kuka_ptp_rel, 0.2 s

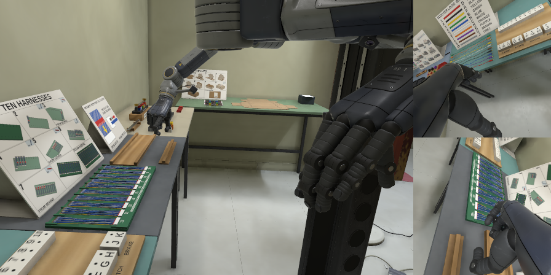R joints 88 92 -131 84 -29 41 82, 363 -427 107, 0 1 -100, 64 77 1, 28, tips 16 17 107, 16 77 107, 6 44 74, -10 40 66, -21 39 60. L joints -5 86 89 131 -55 -113 -118, 302 380 274, 0 0 -100, -100 0 0, 96, tips 15 12 123, 21 -106 124, 4 -106 125, -13 -107 122, -28 -104 102. Torso joints 651. Base. Camera 559 603 411, -33 -90 -28, -94 33 4

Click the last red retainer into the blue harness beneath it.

END
